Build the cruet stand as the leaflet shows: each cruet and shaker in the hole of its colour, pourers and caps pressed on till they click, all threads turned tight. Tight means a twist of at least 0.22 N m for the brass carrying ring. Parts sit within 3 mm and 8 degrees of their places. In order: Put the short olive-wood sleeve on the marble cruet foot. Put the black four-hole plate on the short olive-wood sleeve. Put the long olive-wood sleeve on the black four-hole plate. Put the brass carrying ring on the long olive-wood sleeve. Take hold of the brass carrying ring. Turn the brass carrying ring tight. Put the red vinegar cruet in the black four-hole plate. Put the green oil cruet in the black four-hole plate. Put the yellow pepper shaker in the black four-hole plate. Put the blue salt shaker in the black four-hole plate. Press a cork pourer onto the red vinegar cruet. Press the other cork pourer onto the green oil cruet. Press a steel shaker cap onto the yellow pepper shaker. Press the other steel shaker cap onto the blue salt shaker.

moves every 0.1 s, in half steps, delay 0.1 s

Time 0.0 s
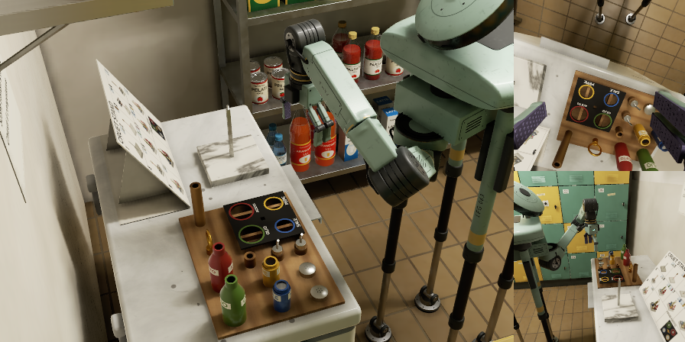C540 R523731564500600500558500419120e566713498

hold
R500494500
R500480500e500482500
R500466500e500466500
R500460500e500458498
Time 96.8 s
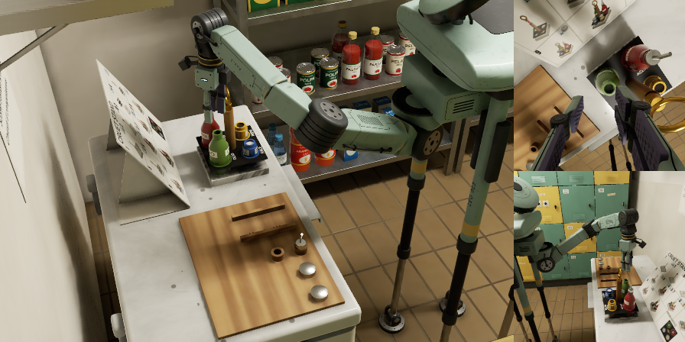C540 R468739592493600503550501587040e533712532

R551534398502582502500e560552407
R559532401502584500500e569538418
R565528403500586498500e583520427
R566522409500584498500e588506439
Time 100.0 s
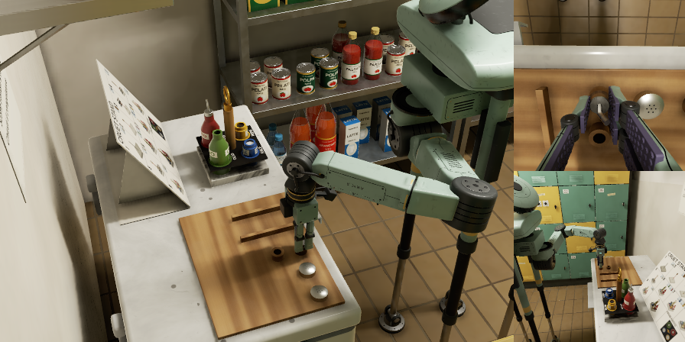C540 R519784525500600500530500405023e604733497

hold
R500496500
R500484500
R500468502500496500500
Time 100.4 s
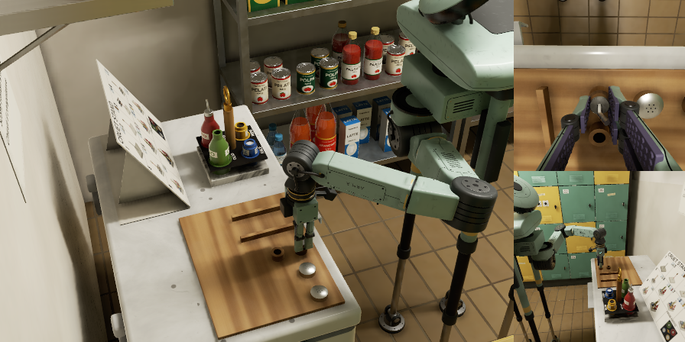C540 R519783525500600500530500405022e604732497

R495450510500476500500
R486436521498452500500
R472428540500430500500e464422523
R461428557500418500500e449420528
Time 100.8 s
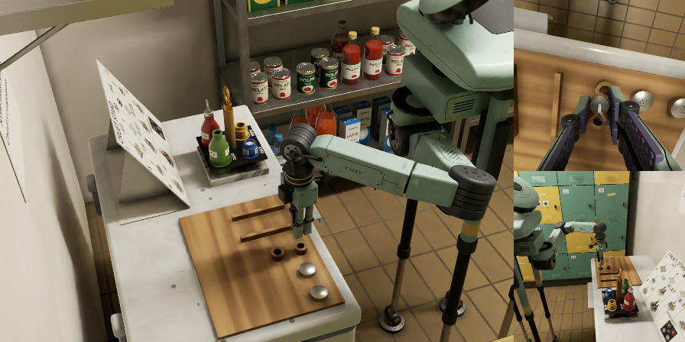C540 R516770530500600500558500419022e600721500

R452434568500412500500e432446522
R447440574502410500500e418474515
R441444577502408500500e406486516
R439450575500410500500e409476526
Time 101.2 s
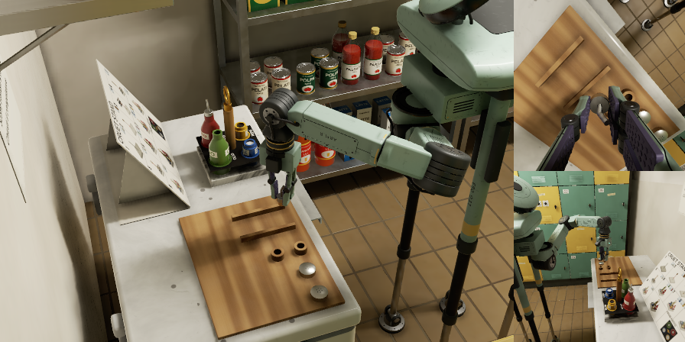C540 R505757544501600500595499470022e584713504

R437452579500408502500e409474534
R437454581500408502500e406482538
R436458583500408502500e402494540
R437464581500408502500e406496546
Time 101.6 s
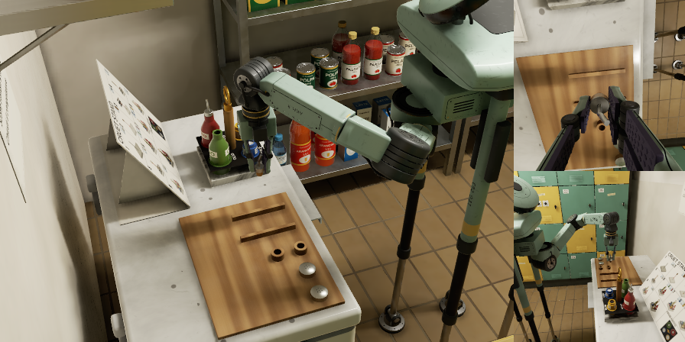C540 R492747561501600500594500535022e563709512

R438468583500408502500e413486555
R438470585500408502500e418488561
R440474587500406502500e422490565
R442482587500404502500e426494568
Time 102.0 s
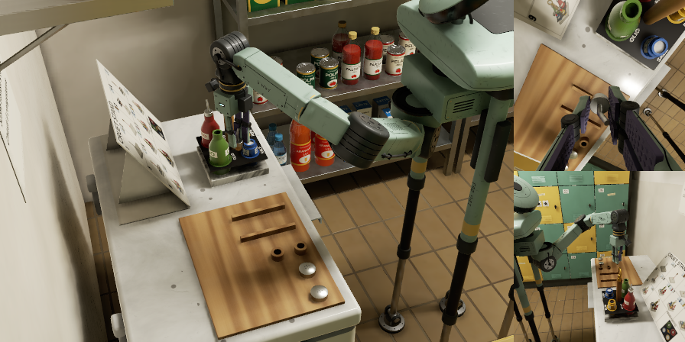C540 R479741579501600500551500586022e545706525

R448490586500406502500e432502566
R454500584502406502500e442500565
R465514573500416502500e459498555
R475522560500430502500e462512539
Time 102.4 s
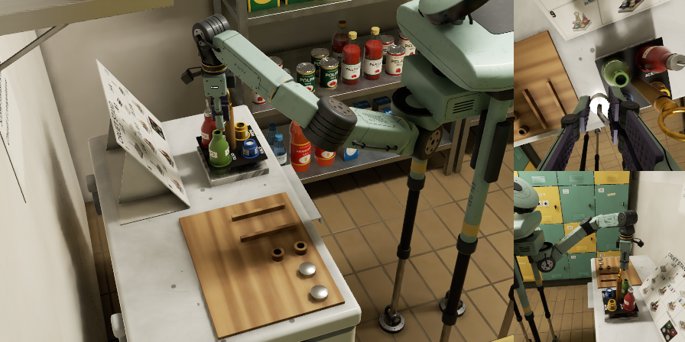C540 R469740596501600500489500599022e532706538

R487530539500458502500e473524516
R494532520
R499522506
R502508502502500500500
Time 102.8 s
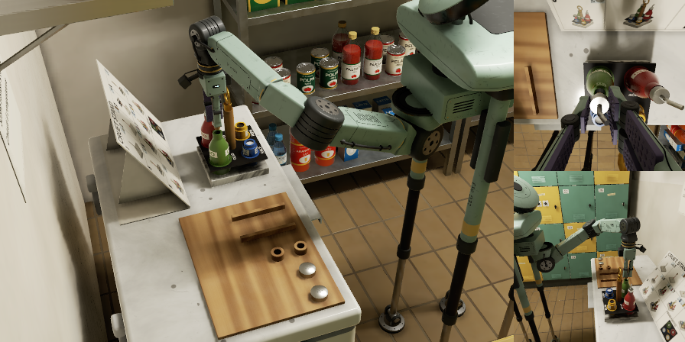C540 R467746602500600499471501596022e528710540

hold
hold
R498500500
R496504498
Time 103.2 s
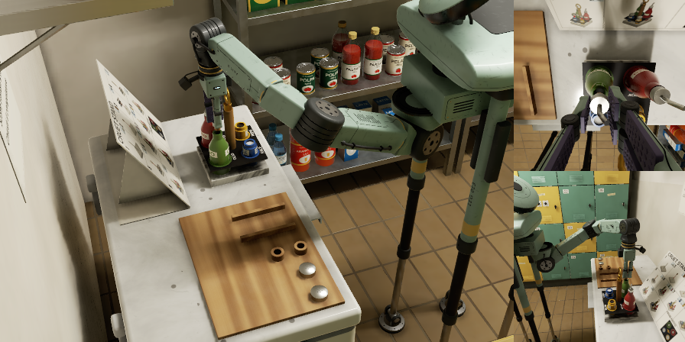C540 R467746602500600500470500595022e528710540

R496508498498500500500
R498510498
R500510500
R500512500
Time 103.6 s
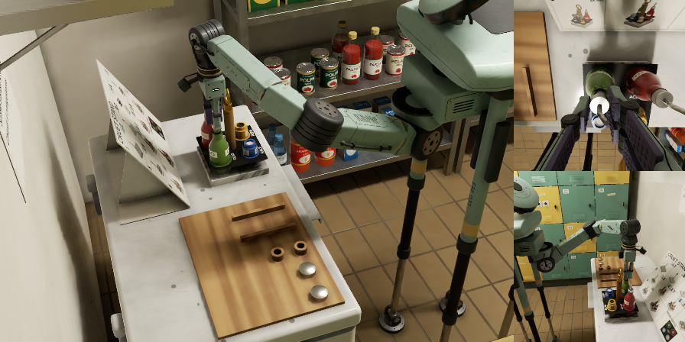C540 R467748602500600499470501595022e528710540

R498510500
R500510500
R500510500
R500512500
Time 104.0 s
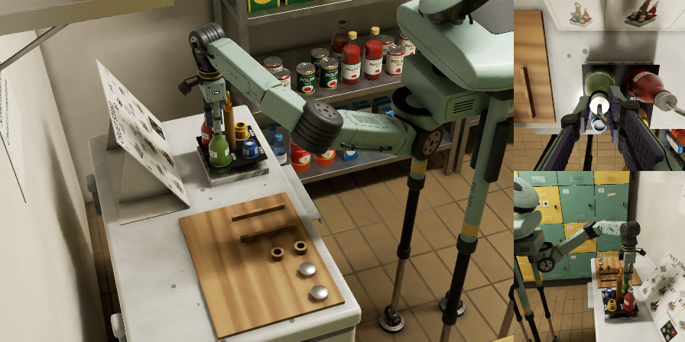C540 R467750602500600499470501595022e528711539

R500512500
R500510500
R498510500
R498512500
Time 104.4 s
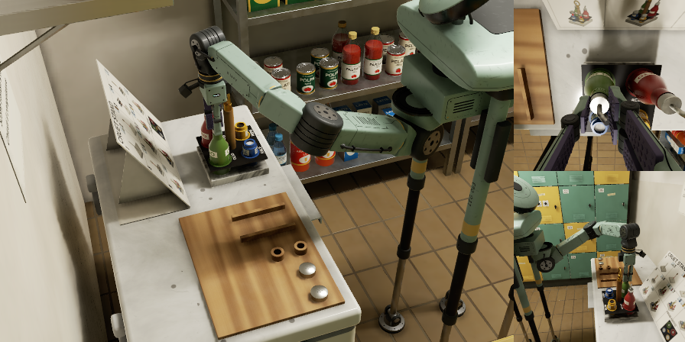C540 R467752602500600499470501595022e528712539

R498518500
R498522500
R498526498
R498502500
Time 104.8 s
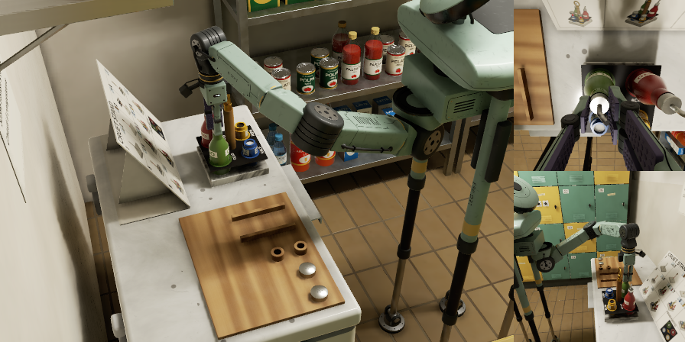C540 R467752602499600499470500595022e528712539

hold
hold
hold
hold
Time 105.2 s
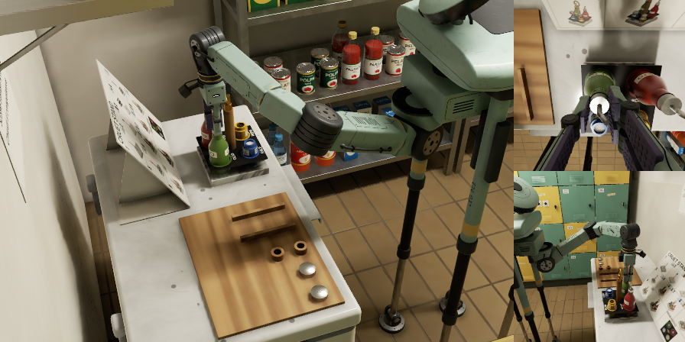C540 R467752602500600499470501595022e528712539

hold
R500502500500500500517
hold
hold
hold
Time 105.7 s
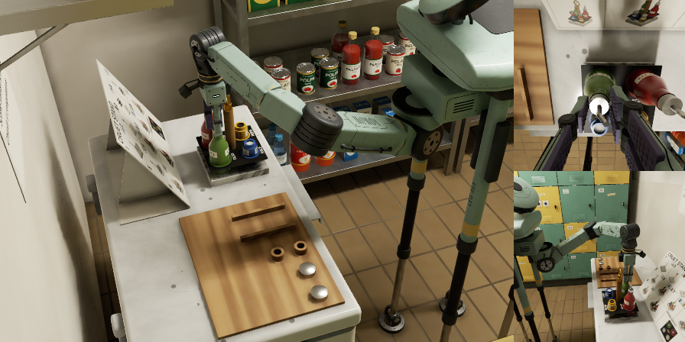C540 R467752602500600499470501595035e528712539

R500496500
R500478500
R502456498500500500517
R509428487
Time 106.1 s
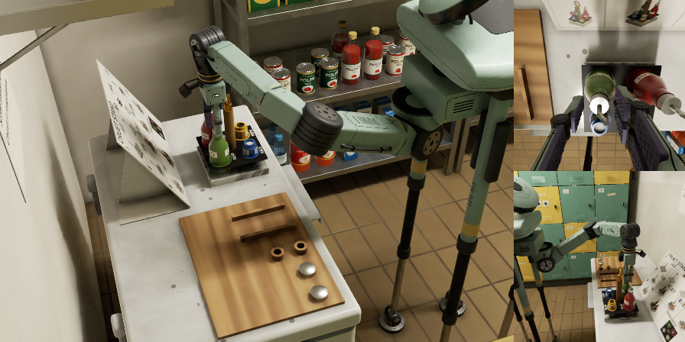C540 R467750602500600500470500595040e528710540

R517410469
R536430437500502502500
R552464406498504502500
R562500387498504502500
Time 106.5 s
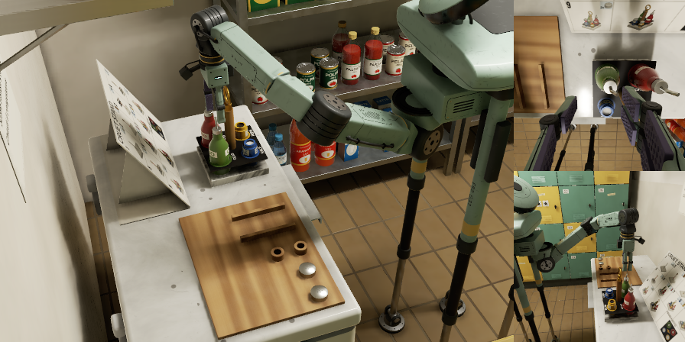C540 R472735593499600499471500596057e537704533

R567526381500504502500
R568544384500506504500e589542401
R568552386498506504500e592552408
R568558386498506502500
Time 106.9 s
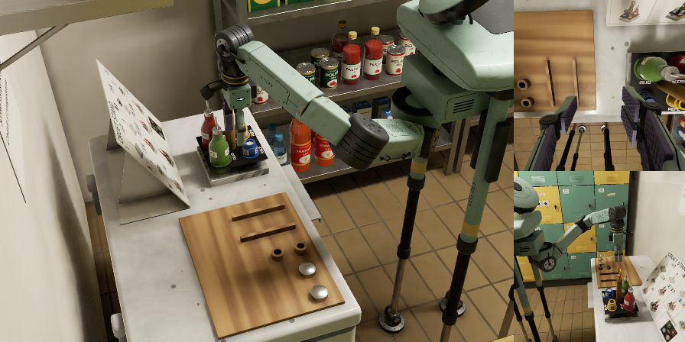C540 R486740569495600499475500597057e557712513

R566562387498506502500
R566562389500506502500e619536444
R568564390500506502500e626536455
R570560390498508504500e633526470
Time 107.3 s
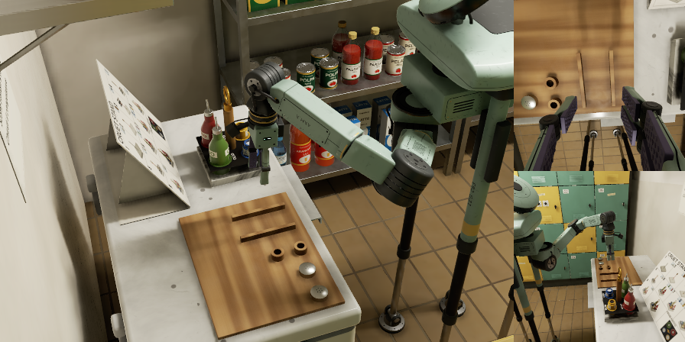C540 R500752545493600498479500598057e581721501

R570560390498510504500e632534478
R572554392500512504500e627536489
R571552396500514504500e622532501
R561558405500514504500e604538505
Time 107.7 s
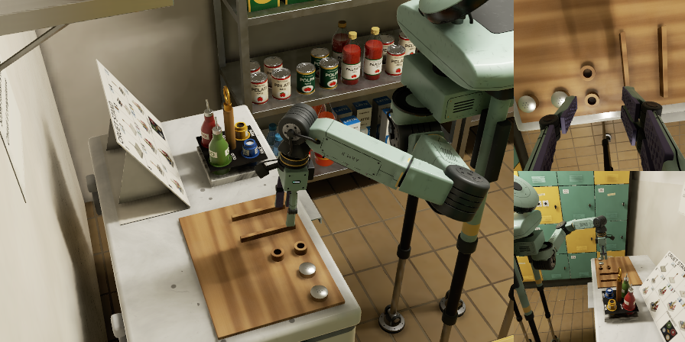C540 R515765523489599499487500599057e608729498

R547564420500514504500
R527562448500510502500
R508548477498506502500
R501528492
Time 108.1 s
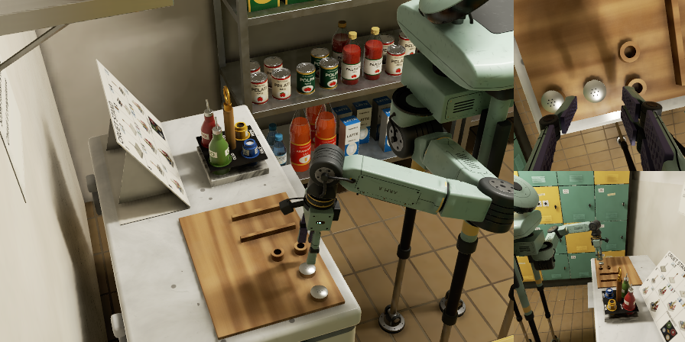C540 R523777508486599500495499600057e619738498

hold
R500500500
hold
R500502502
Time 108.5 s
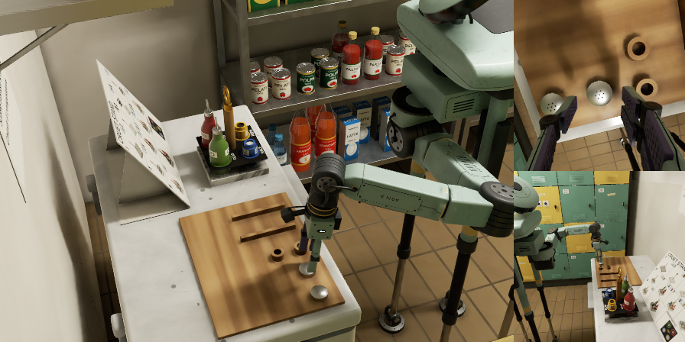C540 R523779508486599499496500600057e620739498

R498512500
R496524500500498498500
R494530499
R494532499
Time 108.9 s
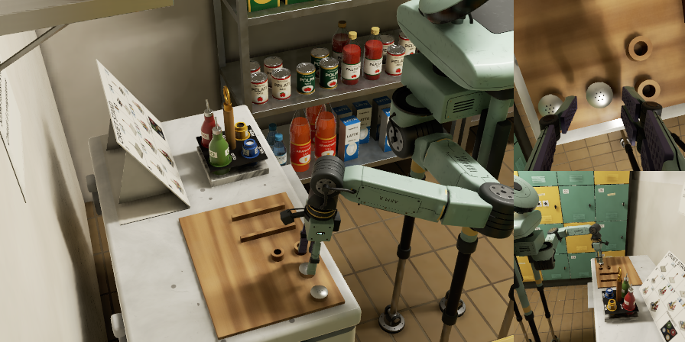C540 R523783508487599499495500600057e619740498

R496528500
R496520500500500500471
R498510500
R500504500
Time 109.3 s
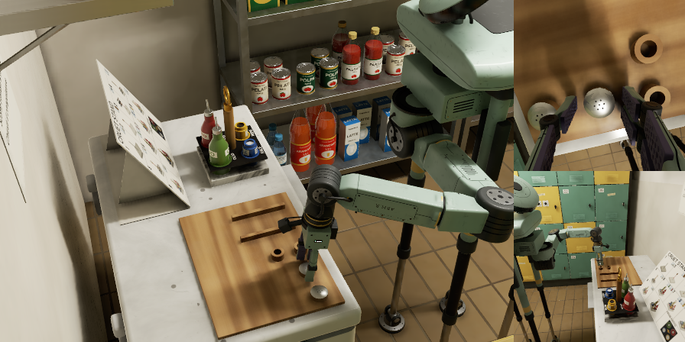C540 R522788508487599499495500600054e618742498

hold
hold
hold
hold
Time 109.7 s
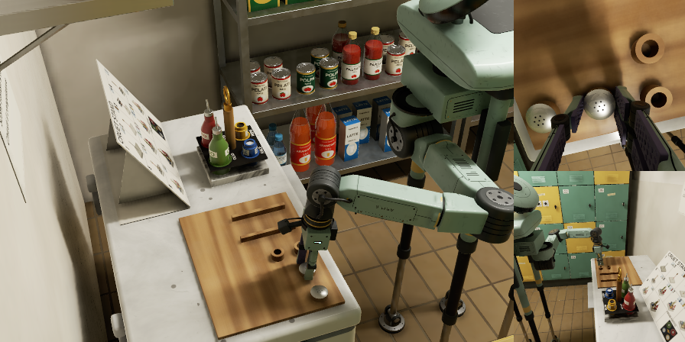C540 R522788508487599499495500600039e618742498

hold
R500498500
R500486502
R498470504
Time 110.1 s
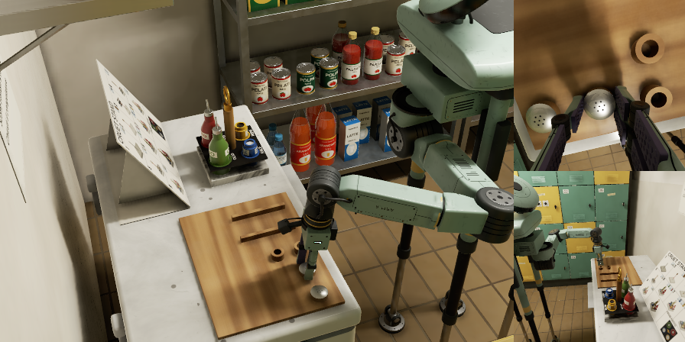C540 R522788508487599499495500600038e618742498

R490454523
R481442551
R472442586
R470450608
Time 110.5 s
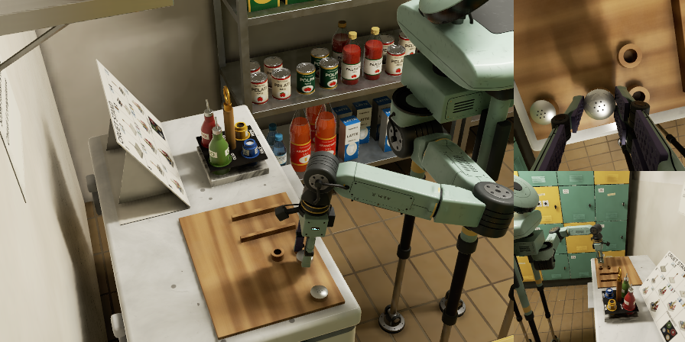C540 R519777515487599499495501600038e612734498

R469456626
R472462630502502502500
R474468632
R474470636
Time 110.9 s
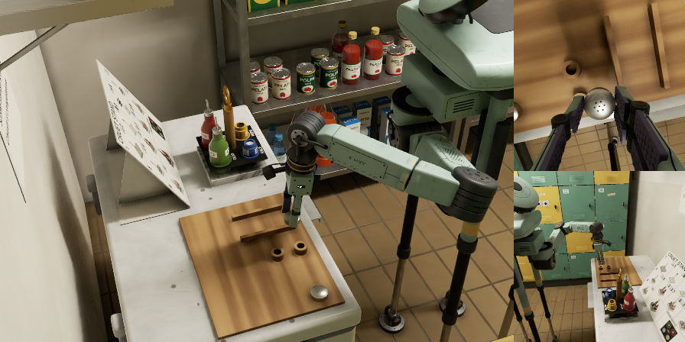C540 R513769541486599499496501600038e597723499

R474472634e396458523
R474474632e381480526
R474474634e365496532
R472474632e365490546
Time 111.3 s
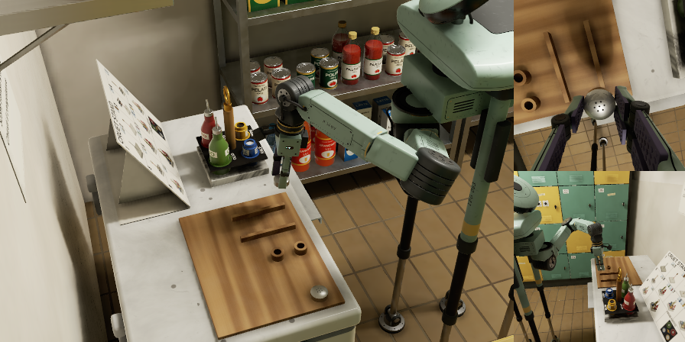C540 R508763569486599499496501600038e572717504

R468476634e362490562
R464478631e371488575
R458480633e378484590
R453484626e387494596
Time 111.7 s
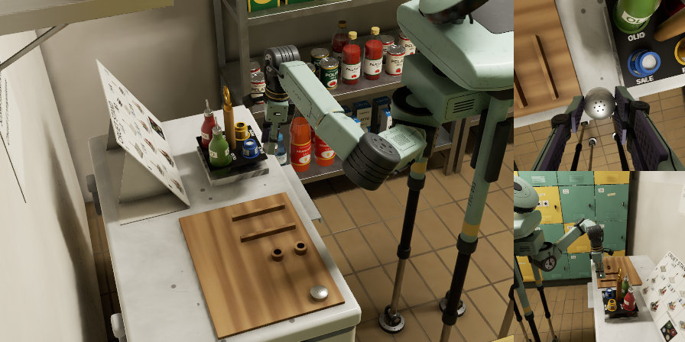C540 R501758597487599499496501600038e545713520

R443490625e396498605
R436500615e417496603
R435514597
R442530571
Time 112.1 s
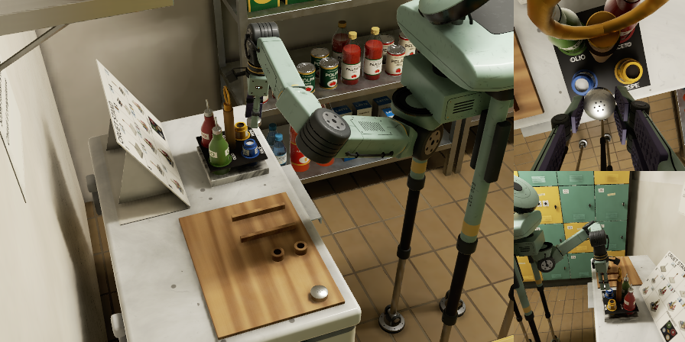C540 R489756622487599499496501600038e526712541

R458540540
R479538514
R492524501
hold
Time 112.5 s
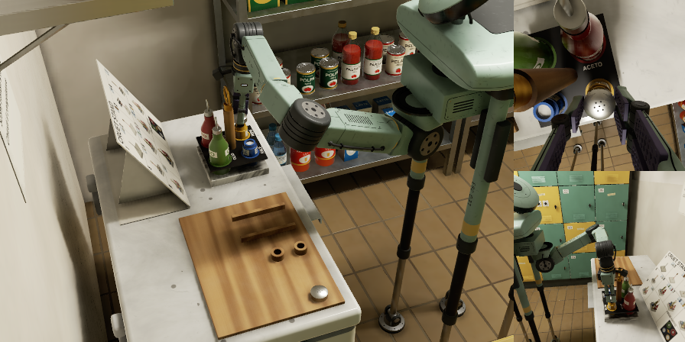C540 R482764630486599499496500600038e522715546

hold
hold
hold
R500502498
R500506498
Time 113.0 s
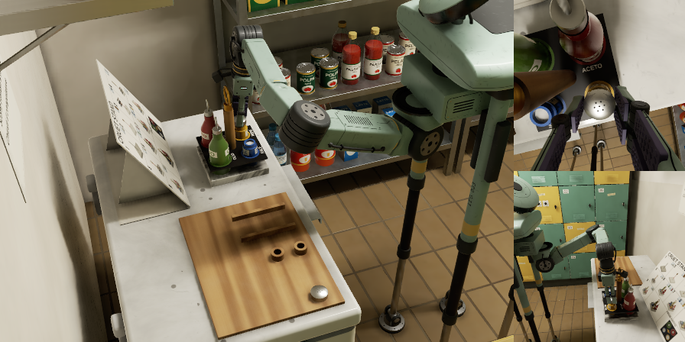C540 R481764629486599500496500600038e522715546

R502510498500500498500
R502510498
R502512500
R500512500
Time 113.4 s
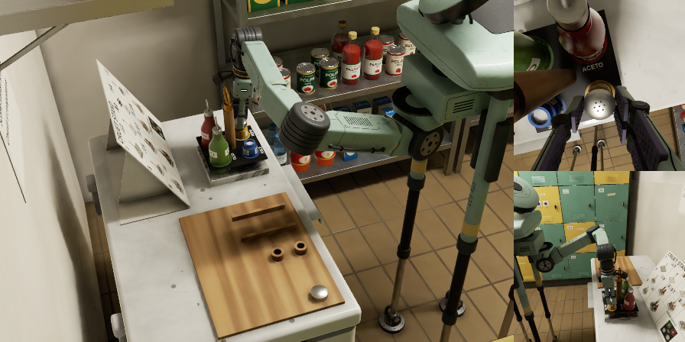C540 R482766629487599500496500600038e522716545

R500512500
R500518500
R500522500
R498500500500500500500
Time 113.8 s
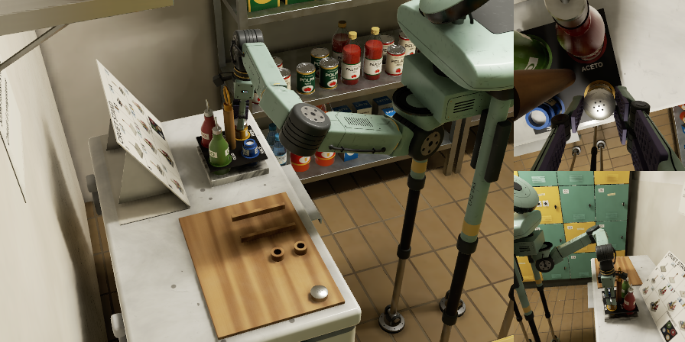C540 R482767629486599500496499600039e522717545

hold
R498498502498500500500
hold
R500500500500500500500
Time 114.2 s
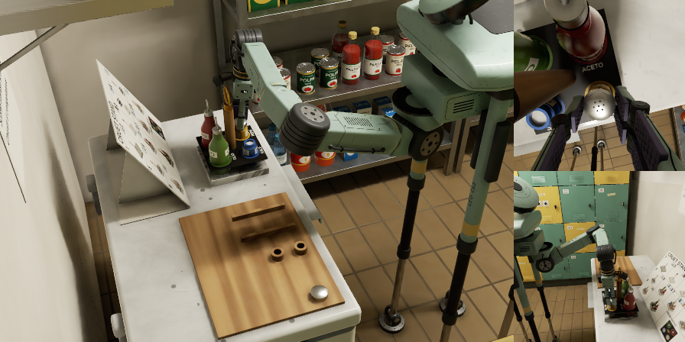C540 R482767629486599499496500600039e522716546

hold
R500500500
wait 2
R500498500
hold
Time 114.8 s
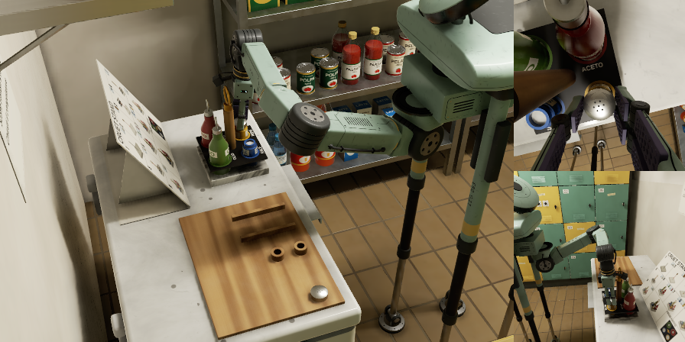C540 R482767629487599500496500600039e522716545

R500504500
R500510500
R500512500
R500512500
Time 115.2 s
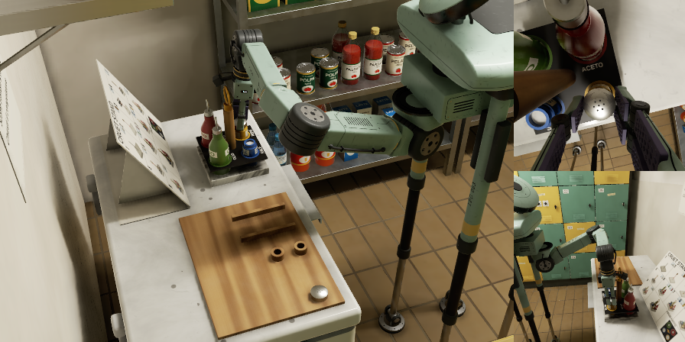C540 R482768629487599500496500600039e521717545

R500510500
R500512500
R500516500
R500520500
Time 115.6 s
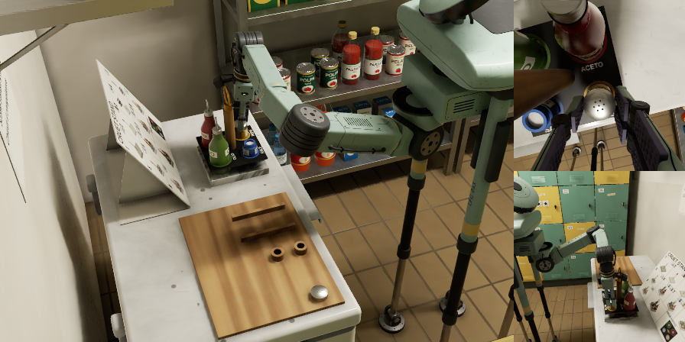C540 R482769629486599500496500600039e521717545

R498522500
R498524500498500498500
R498502500500500500500
R498500500500500498500
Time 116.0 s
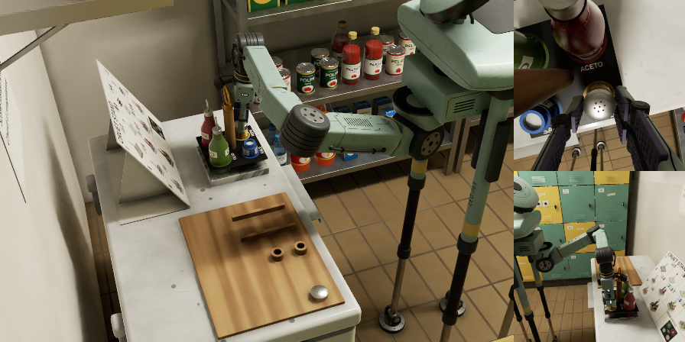C540 R482770629486599499496500600039e521717545

hold
hold
hold
hold
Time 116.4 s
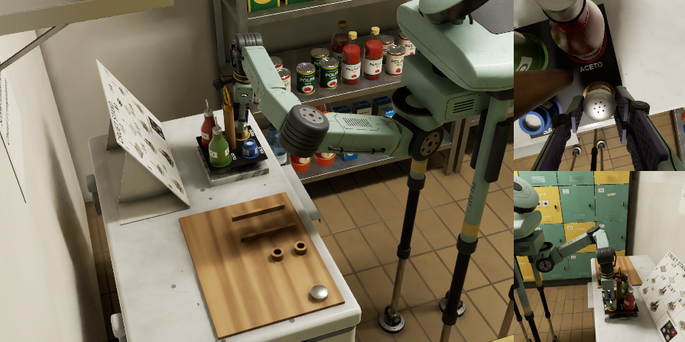C540 R482770630487599500496500600038e521717545

R500498500500500500516
hold
R500500498498498500500
hold
R500500500500500500500
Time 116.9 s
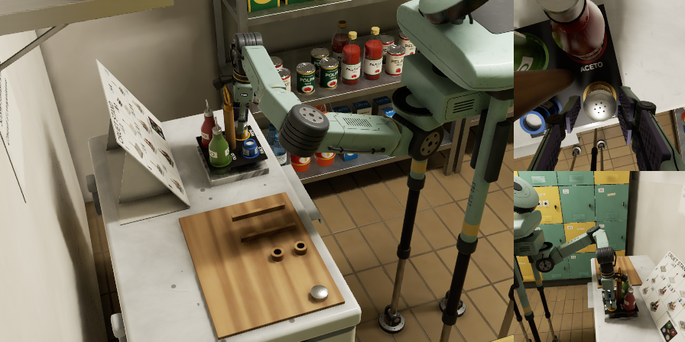C540 R482769629487599499495500600054e521717546

R502484500
R506464499
R522442482500504500500
R538432459500510500500
